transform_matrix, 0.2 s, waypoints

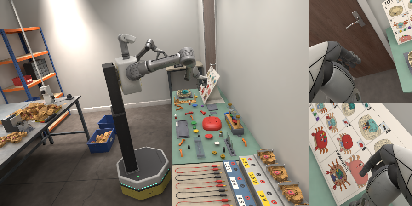R 678 -126 166, 1 1 -100, 97 22 1, 37, tips 13 14 134, 16 87 135, 7 47 80, -11 43 71. L 499 454 377, 0 0 -100, -100 0 0, 104, tips 9 10 133, 25 -112 135, 7 -113 135, -11 -113 131. Base. Camera -144 -1706 807, 20 90 -38, 95 -27 -15
right matrix: -0.222 0.975 0.012 0.678 0.975 0.222 0.010 -0.126 0.007 0.014 -1.000 0.166; gripper: 0.037; thumb: 0.013 0.014 0.134; index: 0.016 0.087 0.135; middle: 0.007 0.047 0.080; ring: -0.011 0.043 0.071
left matrix: 0.000 -1.000 -0.002 0.499 -1.000 0.000 -0.003 0.454 0.003 0.002 -1.000 0.377; gripper: 0.104; thumb: 0.009 0.010 0.133; index: 0.025 -0.112 0.135; middle: 0.007 -0.113 0.135; ring: -0.011 -0.113 0.131
base: 0.000 0.000 0.000

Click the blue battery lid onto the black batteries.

right matrix: -0.032 0.999 0.008 0.695 0.999 0.032 -0.001 -0.193 -0.001 0.008 -1.000 0.166; gripper: 0.038; index: 0.017 0.088 0.135; middle: 0.006 0.047 0.080; ring: -0.011 0.044 0.071
left matrix: 0.000 -1.000 -0.003 0.499 -1.000 0.000 -0.001 0.453 0.001 0.003 -1.000 0.378
